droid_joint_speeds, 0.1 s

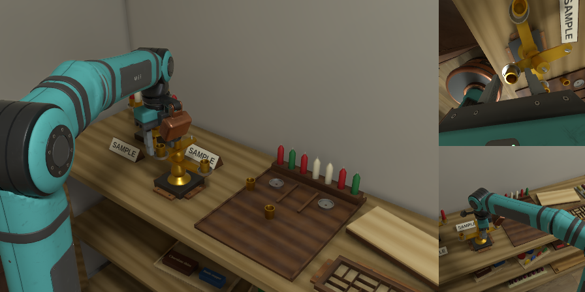R joints -35 0 104 0 76 130, 545 333 158, 0 0 -100, 100 -9 0, 53. Camera -80 -537 782, 60 62 -51, 71 -70 -2

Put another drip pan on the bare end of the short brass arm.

[0.00, -0.02, -0.10, 0.00, 0.12, 0.00, 0.52]
